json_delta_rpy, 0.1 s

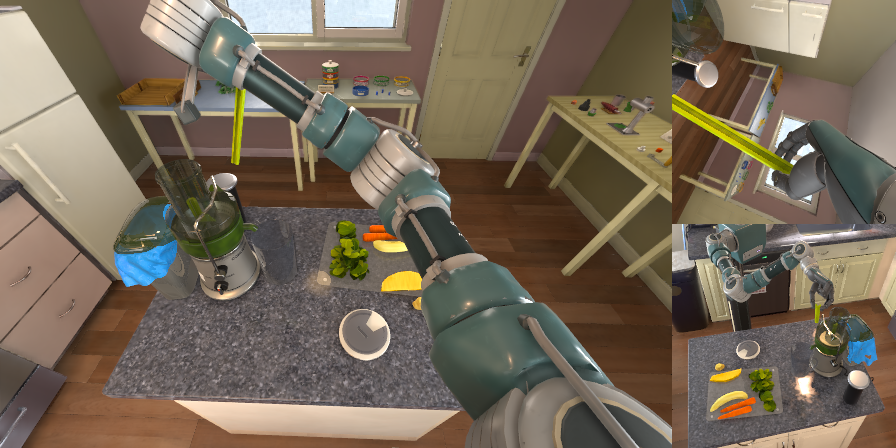R 736 -154 556, 46 -74 -49, 85 52 0, 15, tips 15 31 124, 24 61 125, 6 62 124, -10 43 56, -22 41 51. Base. Head -28 45. Camera 127 -42 725, 62 -33 -71, -47 -88 0

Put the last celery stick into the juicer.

{"arm": {"position": {"x": 2.5, "y": 18.7, "z": 13.2}, "rotation": {"roll": -2.1, "pitch": -1.5, "yaw": 2.2}, "grip": 0.00}}
